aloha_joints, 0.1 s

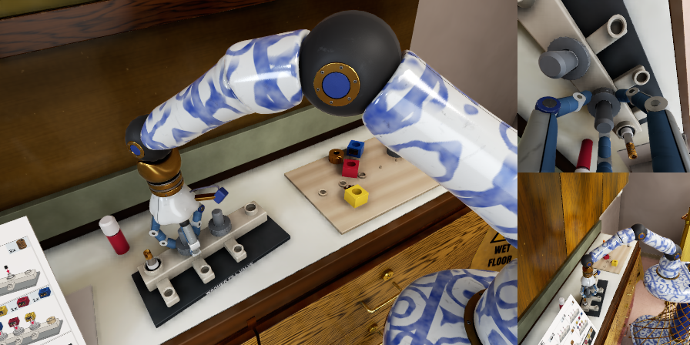R joints -15 48 -1 72 1 59 -88, 615 142 60, 0 0 -100, -20 98 0, 40, tips 0 -27 146, 25 13 146, -24 16 145. Torso joints 586. Base. Camera 198 358 562, 53 -58 -62, -78 -61 -9
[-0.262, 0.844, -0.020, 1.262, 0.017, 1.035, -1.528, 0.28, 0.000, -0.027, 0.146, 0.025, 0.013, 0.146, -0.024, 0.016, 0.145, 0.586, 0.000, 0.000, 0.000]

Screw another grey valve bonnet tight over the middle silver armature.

[-0.317, 0.848, -0.111, 1.257, 0.096, 1.042, -1.132, 0.18, 0.000, -0.003, 0.135, -0.006, -0.004, 0.128, 0.004, -0.003, 0.129, 0.587, 0.000, 0.000, 0.000]
